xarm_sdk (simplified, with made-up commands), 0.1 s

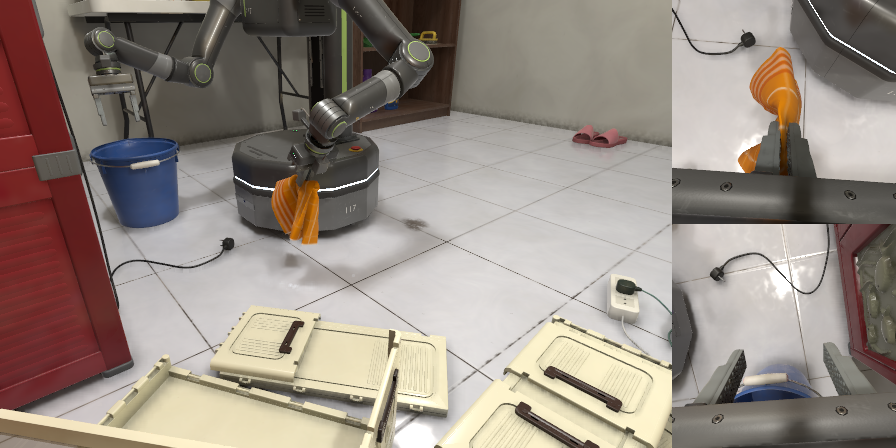R 560 -107 401, 1 24 -97, 99 -10 -1, 76. L 266 385 282, -1 -56 -83, -100 2 0, 6. Camera 820 1244 634, -55 -72 -42, -79 61 -1
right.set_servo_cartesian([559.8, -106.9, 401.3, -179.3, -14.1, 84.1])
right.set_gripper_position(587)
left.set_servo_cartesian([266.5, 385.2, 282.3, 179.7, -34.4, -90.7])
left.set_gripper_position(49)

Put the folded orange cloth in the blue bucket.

right.set_servo_cartesian([557.7, -107.7, 403.9, -179.8, -15.0, 89.3])
left.set_servo_cartesian([309.4, 367.8, 295.1, 180.1, -34.7, -90.5])
left.set_gripper_position(39)
